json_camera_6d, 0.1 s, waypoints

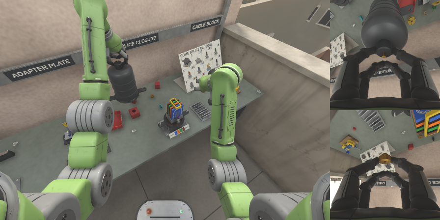R 191 -121 685, 0 -9 100, -100 0 0, 19, tips 19 -17 145, 18 18 146, -18 5 145, -18 -4 145. L -215 -226 627, -3 24 97, -100 5 -5, 29, tips 18 20 146, 18 -25 146, -18 -5 145, -18 5 145. Base. Head 0 52. Camera 1602, 0 -61 -79
{"right": {"position": [0.191, -0.121, 0.685], "rotation": [0.002, 0.996, 0.092, -1.000, 0.002, 0.002], "gripper": 0.019, "thumb": [0.019, -0.017, 0.145], "index": [0.018, 0.018, 0.146], "middle": [-0.018, 0.005, 0.145], "ring": [-0.018, -0.004, 0.145]}, "left": {"position": [-0.215, -0.226, 0.627], "rotation": [0.062, 0.969, -0.240, -0.997, 0.052, -0.049], "gripper": 0.029, "thumb": [0.018, 0.020, 0.146], "index": [0.018, -0.025, 0.146], "middle": [-0.018, -0.005, 0.145], "ring": [-0.018, 0.005, 0.145]}, "base": [0.000, 0.000, 0.000], "head": [0.000, 0.909]}

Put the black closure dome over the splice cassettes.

{"right": {"position": [0.191, -0.121, 0.684], "rotation": [-0.004, 0.996, 0.093, -1.000, -0.004, -0.001], "gripper": 0.004, "thumb": [0.019, 0.007, 0.133], "index": [0.017, -0.017, 0.127], "middle": [-0.018, -0.026, 0.124], "ring": [-0.018, 0.027, 0.124]}, "left": {"position": [-0.193, -0.236, 0.628], "rotation": [0.020, 0.971, -0.237, -1.000, 0.018, -0.012], "gripper": 0.015, "thumb": [0.018, -0.005, 0.134], "index": [0.018, 0.012, 0.129], "middle": [-0.018, 0.027, 0.124], "ring": [-0.018, -0.026, 0.124]}, "base": [0.000, 0.000, 0.000], "head": [0.013, 0.908]}
